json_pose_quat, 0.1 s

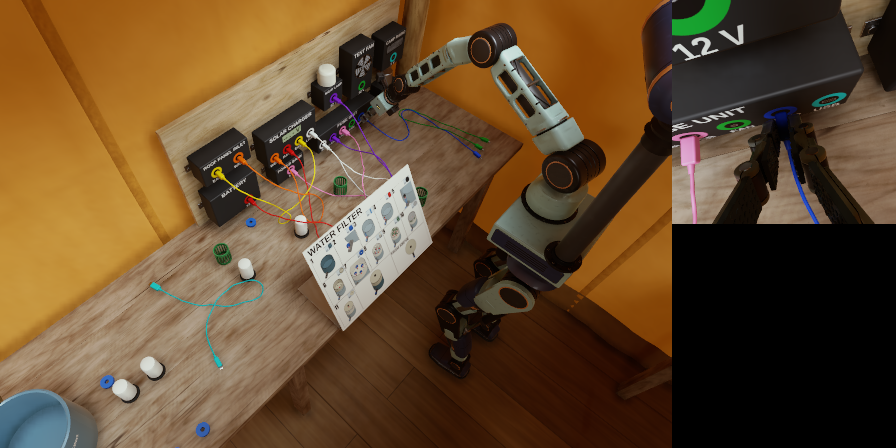R 747 -80 72, 55 0 -84, 0 -100 0, 12. Base. Camera -56 939 1229, 39 -41 -82, -72 -69 1
{"arm": {"position": [0.747, -0.080, 0.072], "rotation": [0.000, -0.958, 0.002, -0.286], "gripper": 0.012}, "base": [0.000, 0.000, 0.000]}

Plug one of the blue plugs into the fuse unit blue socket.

{"arm": {"rotation": [0.001, -0.957, 0.001, -0.289], "gripper": 0.035}}
